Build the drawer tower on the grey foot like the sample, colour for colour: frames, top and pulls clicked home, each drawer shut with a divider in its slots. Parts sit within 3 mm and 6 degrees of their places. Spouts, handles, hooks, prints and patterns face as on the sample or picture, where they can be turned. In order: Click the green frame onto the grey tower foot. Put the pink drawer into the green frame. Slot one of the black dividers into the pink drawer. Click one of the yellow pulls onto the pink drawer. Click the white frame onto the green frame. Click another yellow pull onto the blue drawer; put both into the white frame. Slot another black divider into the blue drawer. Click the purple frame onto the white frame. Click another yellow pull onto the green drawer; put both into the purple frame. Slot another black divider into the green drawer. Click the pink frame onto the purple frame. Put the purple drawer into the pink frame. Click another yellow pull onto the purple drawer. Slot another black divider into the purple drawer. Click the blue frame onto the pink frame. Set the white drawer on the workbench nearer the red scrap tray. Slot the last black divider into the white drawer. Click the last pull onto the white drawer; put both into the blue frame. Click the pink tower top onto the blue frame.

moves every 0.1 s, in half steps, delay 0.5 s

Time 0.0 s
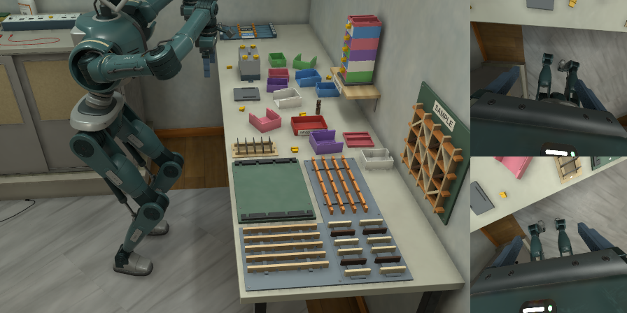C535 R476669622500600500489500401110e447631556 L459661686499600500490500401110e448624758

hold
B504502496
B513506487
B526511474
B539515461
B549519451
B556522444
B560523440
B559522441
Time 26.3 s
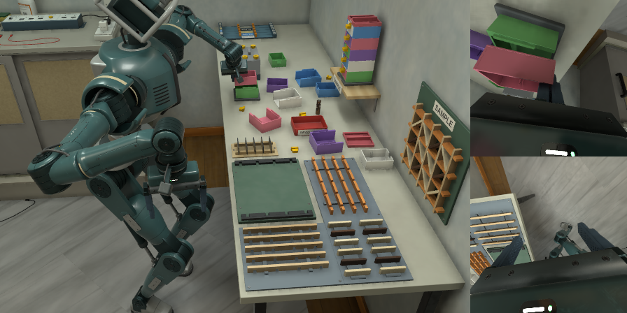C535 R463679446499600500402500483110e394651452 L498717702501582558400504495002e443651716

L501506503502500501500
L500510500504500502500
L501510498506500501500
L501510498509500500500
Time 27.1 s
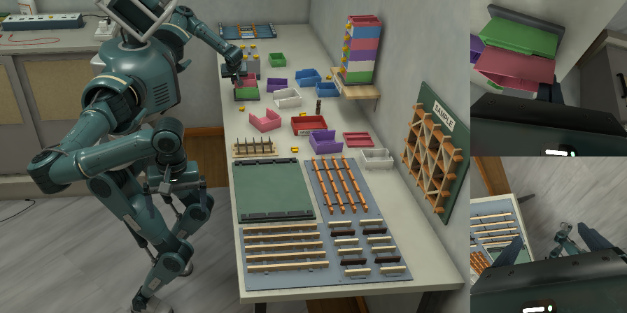C535 R463679446499600500402499483110e394651452 L498721702500581559400503496002e445652716

L502506501500500504500
L502514501500500509500
L500524500
L500528500
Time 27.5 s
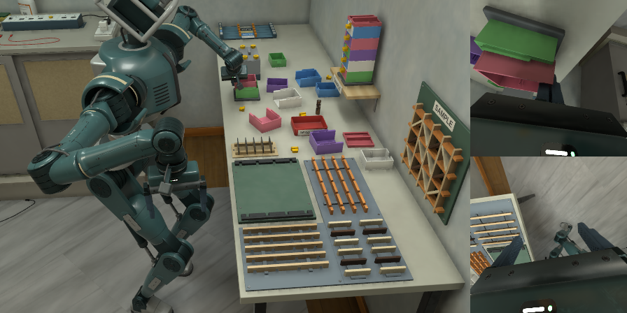C535 R463679446499600500402500483110e394651452 L498722702500578562400504496002e447652716

L500526500
L500520500
L502512501
L502508501
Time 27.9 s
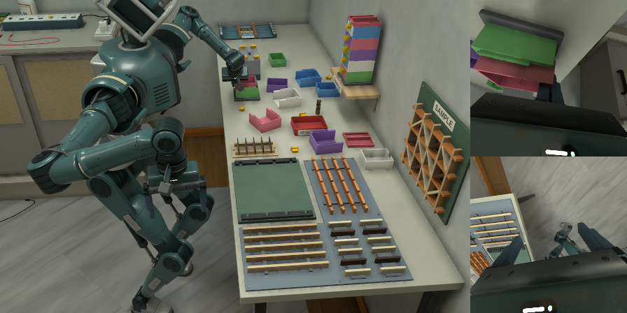C535 R463679446499600500402500483110e394651452 L498725702497578562400500496002e450652716

hold
hold
hold
L500500500500500500512
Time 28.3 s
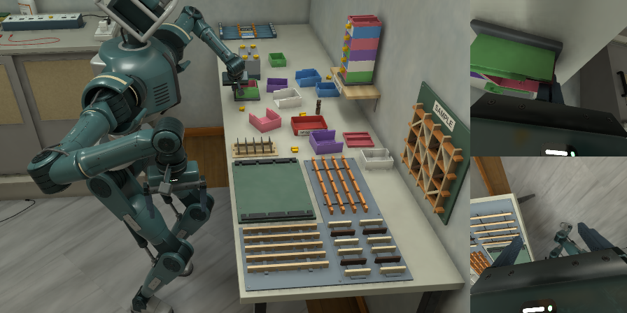C535 R463679446499600500402500483110e394651452 L498729702497578562400500496002e453653715

hold
hold
hold
hold
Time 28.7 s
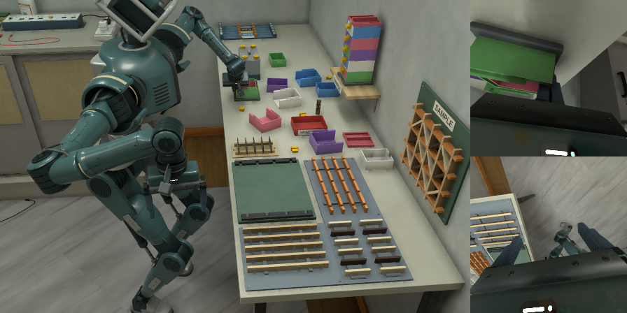C535 R463679446499600500402500483110e394651452 L498730702497578562400500496002e453653715

hold
L500482500
L500460500
L500440500
L505432491499500502500
L518450440490500502500
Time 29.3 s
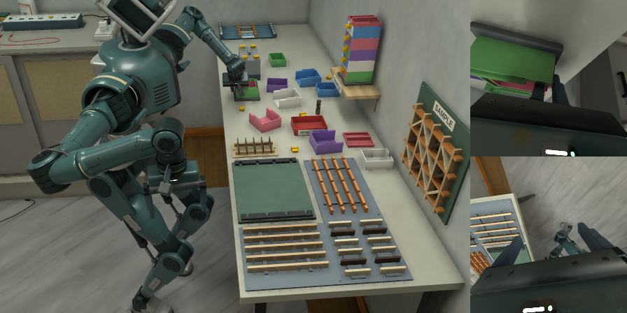C535 R463679446499600500402500483110e394651452 L498730702497578562400500496014e453653715

L536476385480498499500
L544492356476498499500
L544496352473498499505
L545498350473498499500
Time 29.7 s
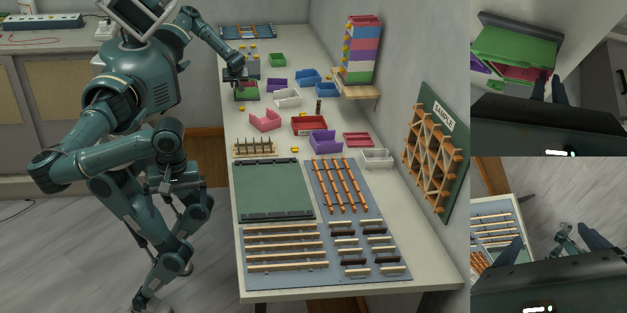C535 R463679446499600500402500483110e394651452 L498721702497578562400500496014e449652716

Re500502500 L546500348473498499500e620496439
L546502348471498499500
L548500349472498497500
L545502354472498497500
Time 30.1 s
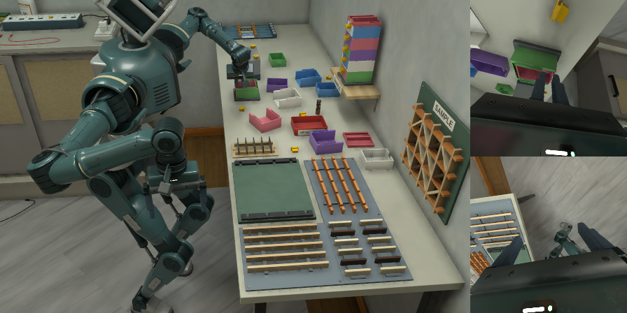C535 R463679446499600500402499483110e394651452 L506715679497586551400499495016e470654711

L544502360473498499500
L542502364473498499500e564506421
L542504364474498498500e557504422
L542508368473498495500e549506420
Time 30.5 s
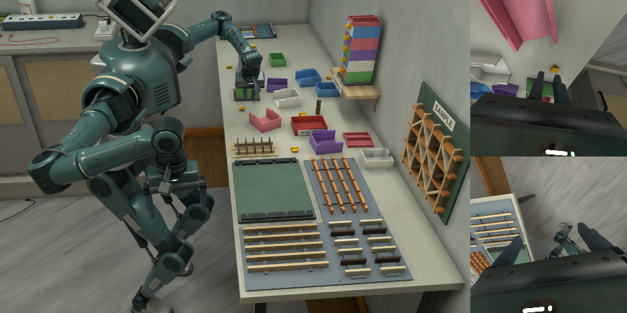C535 R463679446499600500402499483110e394651452 L515715648497594533400499494019e493654696

L541512379475500496500
L532514409481500497500
L518516444489500499500
L509514475494498499500
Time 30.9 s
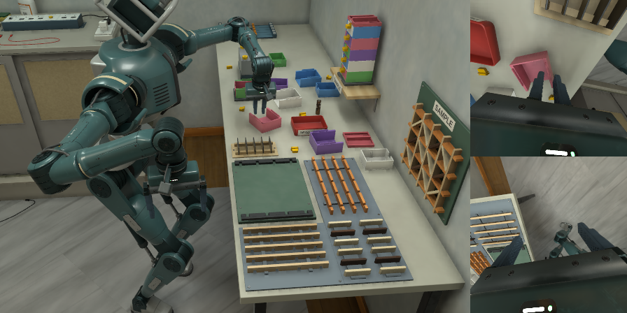C535 R463679446499600500402500483110e394651452 L523715622497598518400499493019e504655684

L505510491
hold
hold
hold
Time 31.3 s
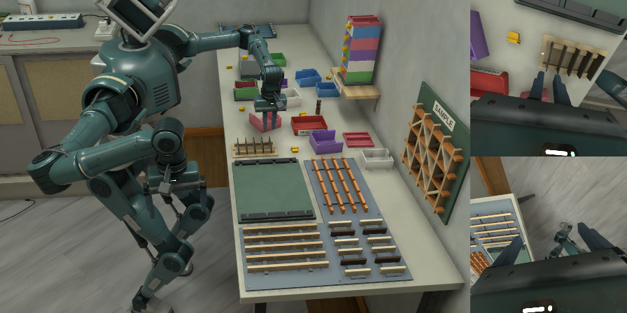C535 R463679446499600500402500483110e394651452 L531718597499600502400499492019e513657667

L500508500500502500500
L500518500
L498528499502502501500
L498534499
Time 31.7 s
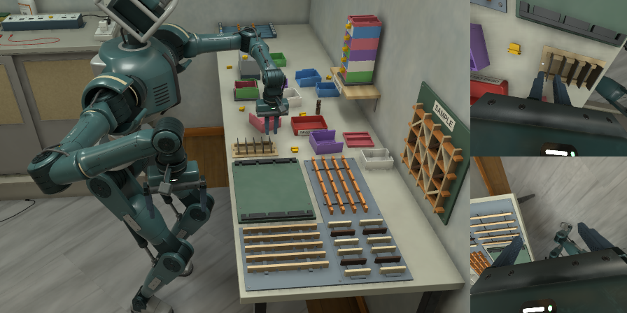C535 R463679446499600500402500483110e394651452 L531719595500600500400500492019e513658667

L500536500
L500536500
L498530499500502500500
L498522499
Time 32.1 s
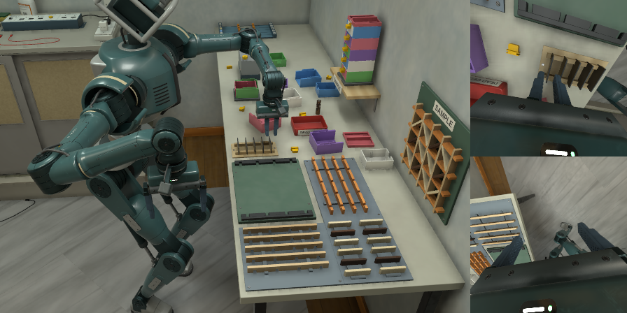C535 R463679446499600500402500483110e394651452 L531722595499600500400499493019e513659667

L500514500
hold
hold
L500500500501500498481
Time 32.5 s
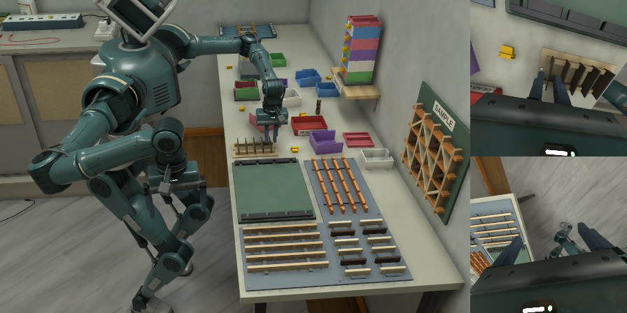C535 R463679446499600500402500483110e394651452 L531729594499600501400499493019e513662666

hold
L500500500500500500500
hold
hold
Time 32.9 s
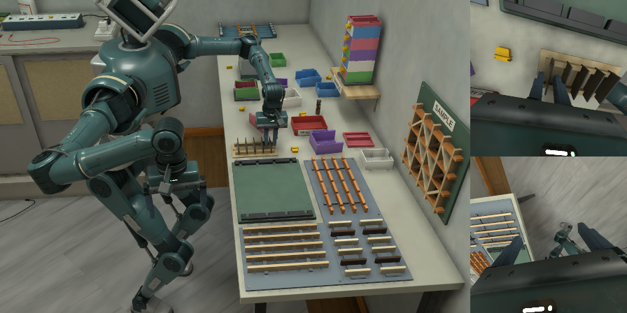C535 R463679446499600500402500483110e394651452 L531732594499600501400499494019e513664665

hold
L500482500
L499464506
L493448539
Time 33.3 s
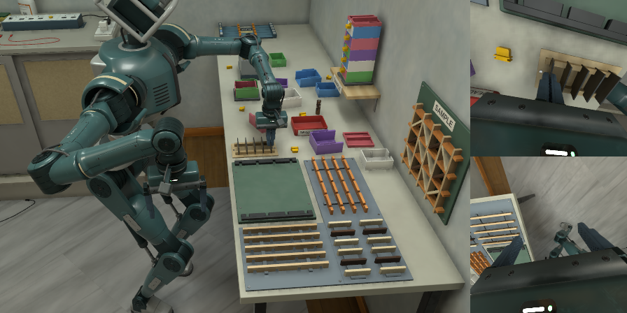C535 R463679446499600500402500483110e394651452 L531732594500600501400500494002e513664665

L485442580498500499500e465466579
L482448612496500500500e442464610
L479460622
L476470627499502502500
L478472628497502501500
